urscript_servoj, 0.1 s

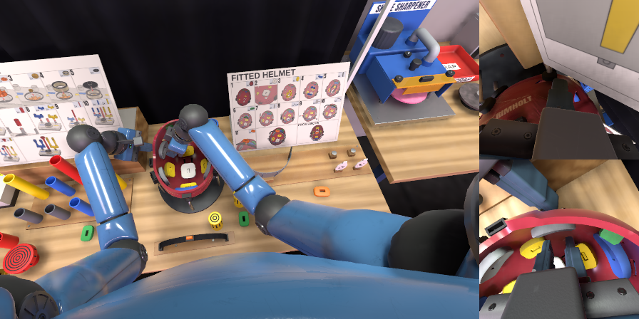R joints -33 25 85 17 -86 -36, 533 157 122, 16 46 -87, 95 -32 0, 20. L joints 17 12 101 35 -100 59, 552 225 123, 32 -50 -81, 83 -28 49, 0. Torso joints 677. Base. Head -8 61. Camera 95 -9 805, 48 -7 -88, -14 -99 0
servoj([-0.5753, 0.4316, 1.4774, 0.3033, -1.4984, -0.6261]) # right
rq_move(200) # right
servoj([0.2888, 0.2090, 1.7621, 0.6096, -1.7376, 1.0360]) # left
rq_move(255) # left
set_torso([0.677])
set_base([0.000, 0.000, 0.0000])
set_head([-0.1404, 1.0685])

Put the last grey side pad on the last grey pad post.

servoj([-0.5709, 0.4252, 1.4871, 0.3071, -1.5017, -0.6289]) # right
servoj([0.2963, 0.2164, 1.7517, 0.6166, -1.7424, 1.0299]) # left
set_base([0.000, 0.000, -0.0002])
set_head([-0.1392, 1.0681])
